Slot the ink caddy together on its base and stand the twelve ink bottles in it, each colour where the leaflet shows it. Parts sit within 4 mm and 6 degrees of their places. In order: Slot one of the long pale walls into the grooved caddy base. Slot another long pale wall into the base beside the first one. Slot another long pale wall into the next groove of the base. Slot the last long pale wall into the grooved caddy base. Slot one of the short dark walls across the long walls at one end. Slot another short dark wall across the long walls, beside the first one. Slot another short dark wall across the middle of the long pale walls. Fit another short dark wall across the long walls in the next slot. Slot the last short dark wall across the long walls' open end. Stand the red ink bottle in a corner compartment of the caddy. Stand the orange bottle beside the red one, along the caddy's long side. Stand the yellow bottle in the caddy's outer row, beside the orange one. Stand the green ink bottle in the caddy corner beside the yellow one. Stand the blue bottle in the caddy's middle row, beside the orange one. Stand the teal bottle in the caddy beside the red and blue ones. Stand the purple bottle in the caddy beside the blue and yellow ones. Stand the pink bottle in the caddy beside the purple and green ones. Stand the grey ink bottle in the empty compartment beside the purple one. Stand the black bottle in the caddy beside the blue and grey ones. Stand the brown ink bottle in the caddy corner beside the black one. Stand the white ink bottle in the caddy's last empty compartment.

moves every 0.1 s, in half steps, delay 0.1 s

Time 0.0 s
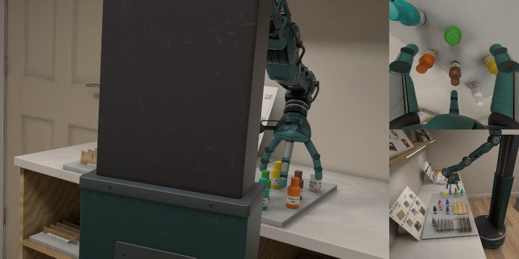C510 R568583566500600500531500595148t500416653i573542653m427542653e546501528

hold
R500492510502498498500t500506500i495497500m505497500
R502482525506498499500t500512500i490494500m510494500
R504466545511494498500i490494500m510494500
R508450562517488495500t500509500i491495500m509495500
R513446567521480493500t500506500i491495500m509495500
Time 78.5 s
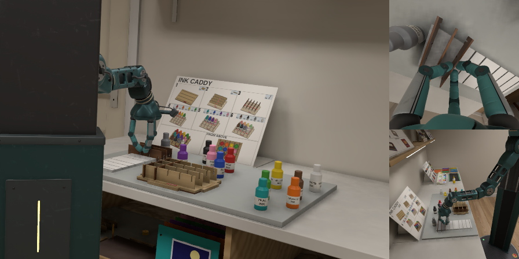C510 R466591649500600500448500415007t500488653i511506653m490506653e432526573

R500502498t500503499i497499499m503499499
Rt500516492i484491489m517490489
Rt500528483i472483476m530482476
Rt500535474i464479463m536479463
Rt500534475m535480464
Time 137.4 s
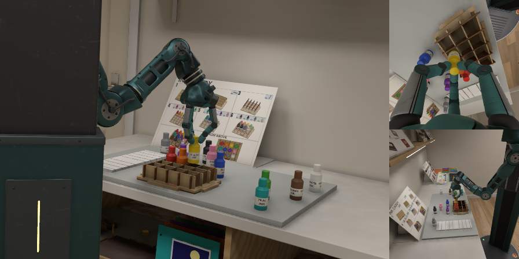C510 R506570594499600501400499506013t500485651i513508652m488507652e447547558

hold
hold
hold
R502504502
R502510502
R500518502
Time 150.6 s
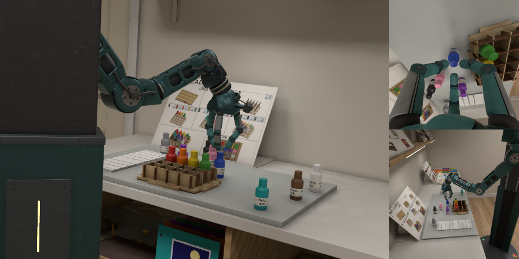C510 R525575608500600500403500476027t500478652i519511653m481511653e458539565

R502514500
R502528500t500503500i497498500m503498500
R500534498t500505500i495497500m505497500
R500528500t500505500
R500518500t500505500i495497500m505497500
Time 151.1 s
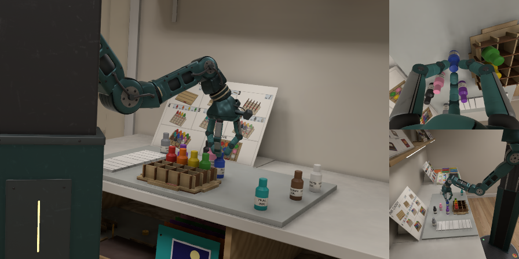C510 R525581608500600500403500476020t500482653i516509653m484509653e458540564

Rt500505500i495497500m505497500
Rt500506497i492495495m508495495
Rt500518490i477487484m523487484
Rt500528480i465480469m535480469
Rt500531479i463478466m537478466
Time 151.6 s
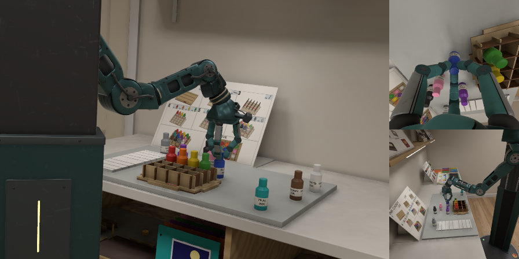C510 R525582608500600500403500476014t500485652i513507652m487508652e457540564

hold
Rt500529480
hold
hold
R500482500
R500462500
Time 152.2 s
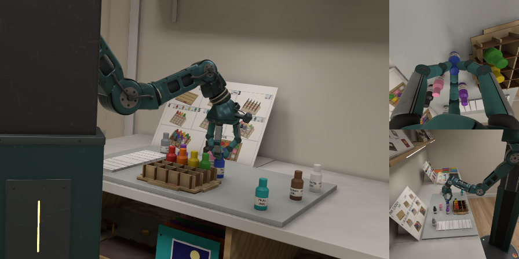C510 R525582608500600500403500476013t500486651i513507652m487507652e457540564

R500438500
R496424497
R480416488
R457420478
R435440465500500500500
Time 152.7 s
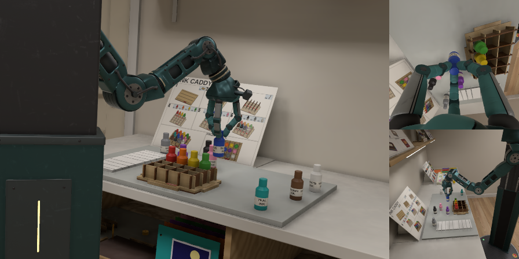C510 R522564606500600501403501476013t500486651i513507652m487507652e459538566

R418462456
R411474452500500500500
R410480454500500500500
R416498455
R425522461
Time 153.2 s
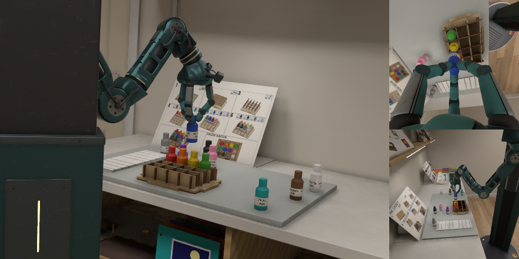C510 R501555595502600502403503476013t500486651i513507652m487507652e450545561

R451550476497500504500
R479566490495500505500
R496560499
R500544500
R500522500
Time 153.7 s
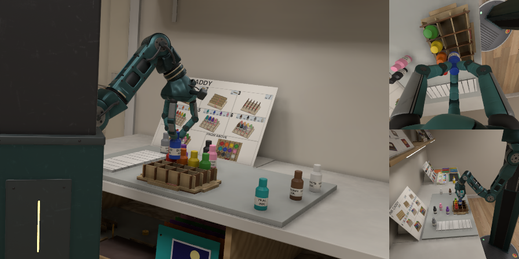C510 R493568591500600500403500476013t500486651i513507652m487507652e439552553

hold
R500500500
hold
hold
Ri463479466m537480468
hold
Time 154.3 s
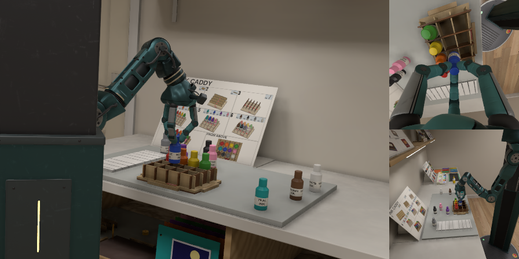C510 R493570591500600500403500476013t500486651i513507652m487507652e438552552

hold
R502504500500500502500
R502510502
R502518502
R500524502
R500528500
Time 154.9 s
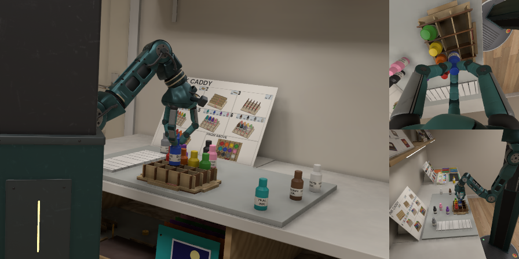C510 R493572591499600499403499476012t500486651i513507652m487507652e437553551

R498532500
R500530500
R500524500
R500514500m537480468
R500508500m537480468
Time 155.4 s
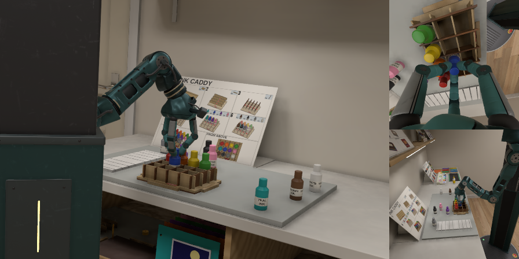C510 R493579591499600499403499476012t500486651i513507652m487507652e435554549

Ri462479466m537480468
Ri462479466m537480468
Ri462479466m537480468
Ri462479466m537480468
Rt500522486i470483476m530484478
Rt500508496i488494494m511494494
Rt500499500i500500501m500500501
Rt500499500i501501500m499501500
Rt500499500i501501500m499501500
Rt500499499i501501499m499501499
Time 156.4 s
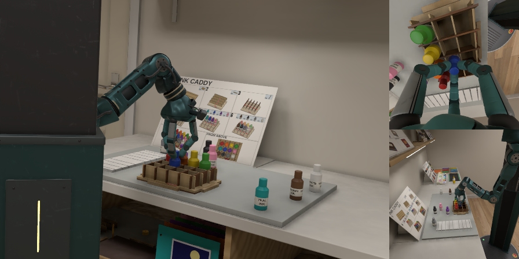C510 R493580591499600500403499476017t500483652i515508653m485509653e434554548

Rt500498499i502501499m498501499
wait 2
Rt500499501i502501501
R500498500t500499501m499501501
Rt500498501
R500494500
R500480500
R502464498t500498501i501501500m499501500
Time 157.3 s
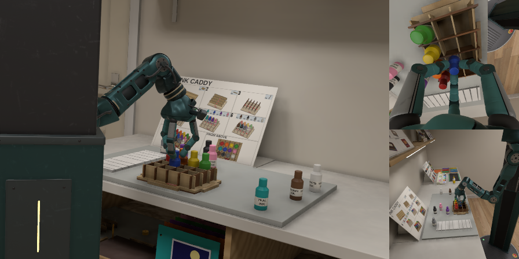C510 R493580591499600499403499476024t500480652i518510653m482510652e434554549

R515452486500504500500
R531450471500508500500t500499500
R555470452500512500500
R574494437500516500500
R581506429500518500500
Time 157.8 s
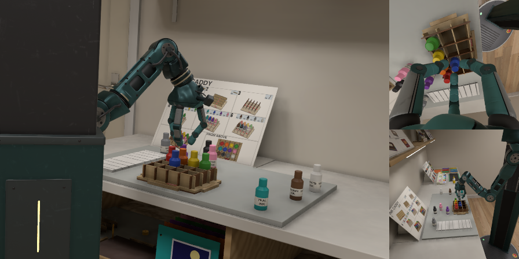C510 R500570586499600500402499481027t500478652i519511653m481511652e441552551

R581506429500518500500
R579508428500518500500
R581508429498518498500
R581508429498518498500
R579508430500518498500
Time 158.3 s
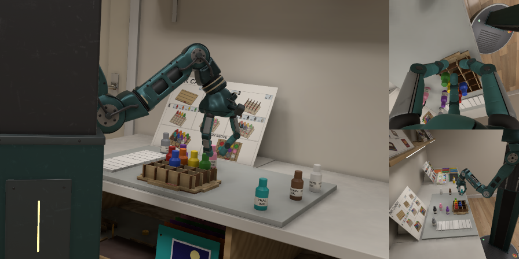C510 R521572567498600500400498498027t500478652i519511653m481511652e452548546

R579508430500518498500
R579506430498518498500
R574506435498518498500
R567506442500516498500
R547510459500512498500
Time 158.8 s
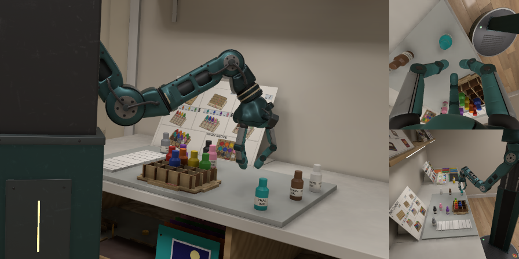C510 R541574548499600500401498514027t500478652i519511653m481511652e465542541

R528512476
R512508490498502498500
hold
hold
hold
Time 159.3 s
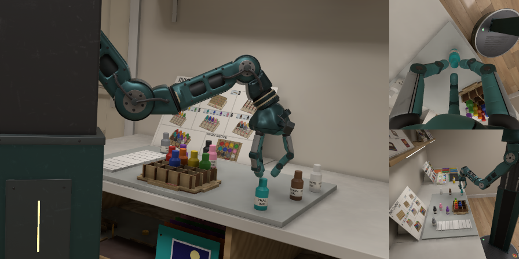C510 R549576542499600500402499520027t500478652i519511653m481511652e470539538

hold
hold
hold
R498516502
R498530502t500502500i497498500m502499500
R498534500t500504500i495497500m504498500
